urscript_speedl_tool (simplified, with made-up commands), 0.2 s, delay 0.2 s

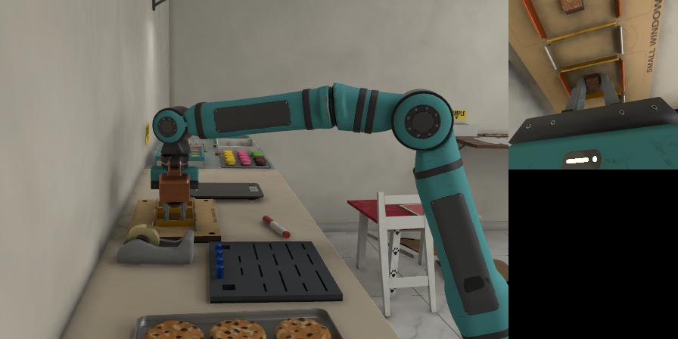R -183 373 1201, 0 100 0, 99 0 14, 29. Base. Camera 404, 1 20 98, 100 -3 0

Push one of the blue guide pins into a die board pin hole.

speedl(in_tool([-0.006, 0.002, -0.121, 0.00, -0.02, 0.02]), a=5)
rq_move(188)
set_base([0.000, 0.000, 0.00])
